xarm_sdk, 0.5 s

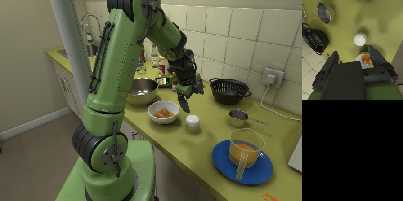R 276 347 163, 26 32 -91, -57 -71 -41, 94. Camera 196 -312 574, -12 84 -53, 99 10 -6
arm.set_servo_cartesian([275.6, 346.8, 162.8, -155.8, 0.0, -38.5])
arm.set_gripper_position(850)

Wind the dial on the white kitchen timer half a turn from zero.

arm.set_servo_cartesian([275.5, 347.0, 167.5, -153.5, -0.1, -38.5])
